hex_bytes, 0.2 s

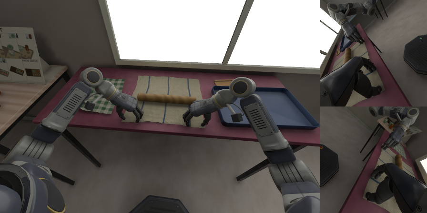R 159 490 338, 0 100 0, -99 -1 12, 50, tips 15 14 125, 24 79 126, 6 79 125, -10 40 66, -22 39 59. L -137 491 367, 0 100 0, -99 0 11, 50, tips 15 -14 124, 24 -79 125, 6 -79 125, -10 -40 67, -21 -39 60. Base. Camera 1286, 0 74 67, 100 0 0

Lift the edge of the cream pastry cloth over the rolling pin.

8017FF80680280A8067B28008008008008008008008008008008008008008008008057FF8138008008007A8800800800800800800800800800800800800800800800800800800
